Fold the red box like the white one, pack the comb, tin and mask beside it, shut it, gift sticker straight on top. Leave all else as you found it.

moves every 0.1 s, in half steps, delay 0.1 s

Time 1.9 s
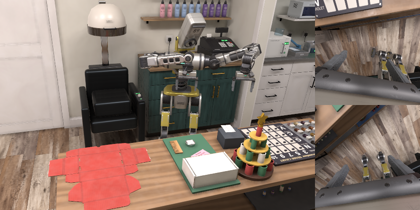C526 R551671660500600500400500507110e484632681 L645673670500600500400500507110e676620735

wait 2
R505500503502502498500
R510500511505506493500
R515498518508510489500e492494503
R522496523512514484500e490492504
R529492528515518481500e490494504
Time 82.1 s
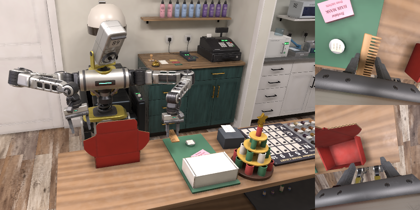C526 R411680539518597487405514471070e331622564 L525700568504599486404500474043e550643644

L394484498500498502500
L396490494500496502500
L396494484
L399496474e461480409
L403498461500498500500e455478408
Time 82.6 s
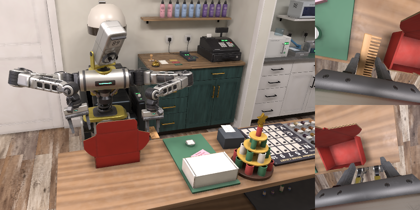C526 R411680539518597487405514471070e331622564 L494696565504599487404500471043e543638623

L407502450
L408508446
L412514445
L430540454
L448570466
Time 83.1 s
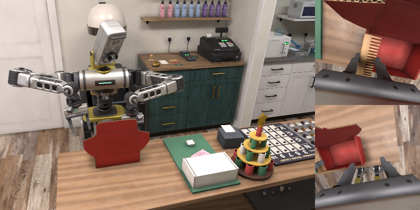C526 R411680539518597487405514471070e331622564 L471700551505599487404501471043e527638600

L473592482e473540470
L491596493e488538486
L502568500e495530495
L502534502
L500516500
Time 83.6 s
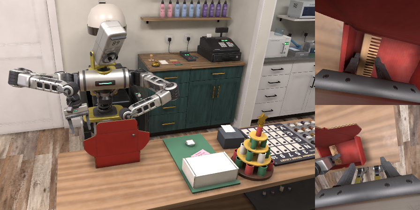C526 R411680539518597487405514471070e331622564 L468719549504599487404500471043e523647595

L500514500
L502510500
L502504502500500500509
hold
L500500500
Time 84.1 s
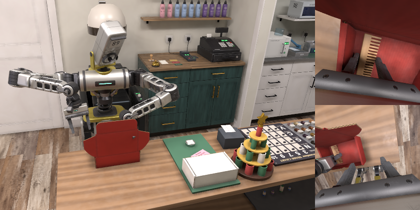C526 R411680539518597487405514471070e331622564 L468721549504599486404500471052e523648595

hold
hold
hold
L500456500
L500412500
L498394500
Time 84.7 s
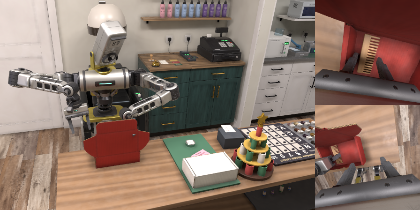C526 R411680539518597487405514471070e331622564 L468712549504599486404500471052e524644596

L505404505e506450513
L538434522e532466535
L572464545502502500527e559482564
L588480555502516500500
L588484555500530500500
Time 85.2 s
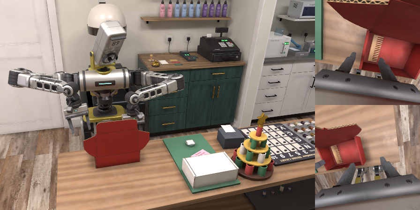C526 R411680539518597487405514471070e331622564 L478697556504599487404500473078e531636604

L589486549500536500500
L593488538500536500500
L596490521502536500500
L600494502502538500500
L601498486500538498500e516508548
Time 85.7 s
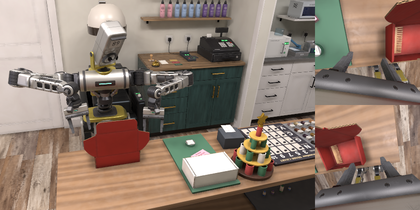C526 R411680539519597487405514471070e331622564 L503693565499599486400500506079e546640629

L599502476500538498500e509506529
L599502470500538500500e504506514
L598502468500538500500e500502498
L599502470500538498500
L597502471500538498500
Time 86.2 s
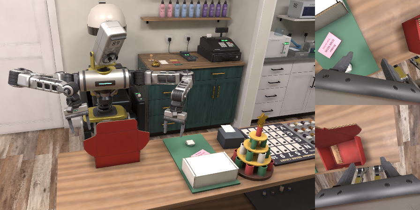C526 R411680539518597487405514471070e331622564 L530693558494599487408499540079e548641636

L597502471500538498500
L599504470500538498500
L599506470500538498500
L592512469500534498500
L571542477500522498500
